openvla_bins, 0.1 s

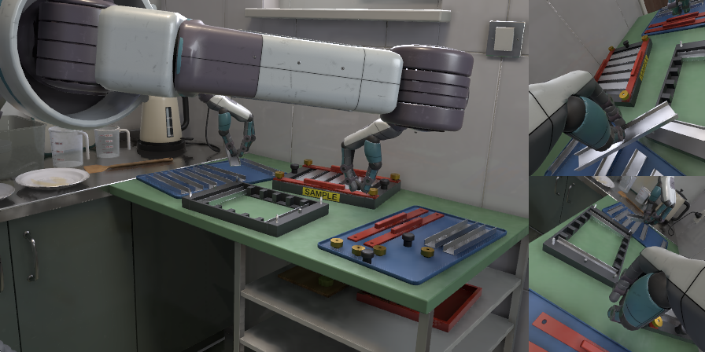R 229 20 1337, -1 97 25, -75 -17 64, 7, tips 21 44 153, 30 71 155, 6 72 154. L -79 -74 1615, 1 96 26, -99 5 -12, 0, tips 22 -49 153, 30 -66 154, 6 -67 154. Base. Camera 477, 2 -96 -27

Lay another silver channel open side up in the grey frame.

142 130 124 127 130 127 15 128 128 128 128 128 128 128 128 128 129 131 116 129 143 130 0 128 128 128 128 128 128 128 128 128 128 128 128
